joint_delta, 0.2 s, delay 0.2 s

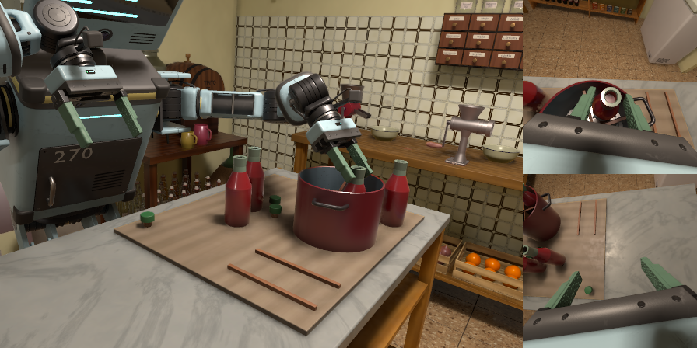R joints 140 40 -75 124 -94 89 65, 472 -109 240, 54 20 -82, 34 -94 0, 105. L joints 121 46 -77 87 -120 66 40, 723 289 169, 73 -4 -68, -6 -100 0, 50. Torso joints 357. Base. Camera 1127 -397 393, -67 68 -30, 70 72 6

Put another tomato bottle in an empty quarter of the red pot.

L529525517601526593553500
